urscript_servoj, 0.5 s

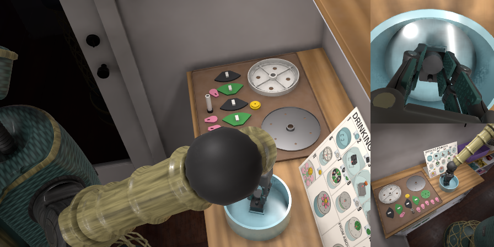R joints 151 39 3 129 -68 -38 20, 547 -356 58, 1 0 -100, 40 -91 0, 30. Torso joints 628. Base. Camera 90 -832 1142, 33 59 -74, 76 -63 -16
servoj([2.6394, 0.6837, 0.0574, 2.2576, -1.1876, -0.6683, 0.3560])
rq_move(187)
set_torso([0.628])
set_base([0.000, 0.000, 0.0000])

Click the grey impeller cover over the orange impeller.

servoj([2.6528, 0.6942, 0.0629, 2.2590, -1.1750, -0.6896, 0.3482])
rq_move(254)
set_base([0.000, 0.000, 0.0007])
